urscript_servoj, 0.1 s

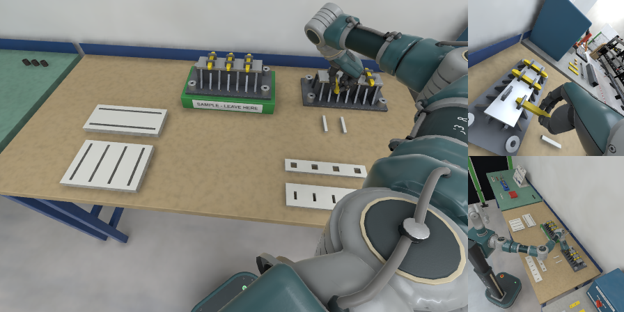R joints 79 82 -86 77 57 -104 126, 390 -649 92, 2 -5 -100, -67 -75 3, 7, tips 15 35 124, 24 56 125, 7 57 125, -10 43 56, -22 42 51. Torso joints 688. Base. Head -35 56. Camera 111 -47 547, 46 -32 -83, -57 -82 0
servoj([1.3814, 1.4248, -1.5051, 1.3410, 1.0009, -1.8152, 2.1968])
rq_move(238)
set_thumb([0.015, 0.035, 0.124])
set_index([0.024, 0.056, 0.125])
set_middle([0.007, 0.057, 0.125])
set_ring([-0.010, 0.043, 0.056])
set_little([-0.022, 0.042, 0.051])
set_torso([0.688])
set_base([0.000, 0.000, 0.0000])
set_head([-0.6103, 0.9765])

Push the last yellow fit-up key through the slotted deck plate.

servoj([1.3834, 1.4119, -1.5022, 1.3159, 0.9942, -1.8093, 2.1870])
rq_move(255)
set_thumb([0.018, 0.058, 0.115])
set_index([0.022, 0.045, 0.121])
set_middle([0.006, 0.049, 0.122])
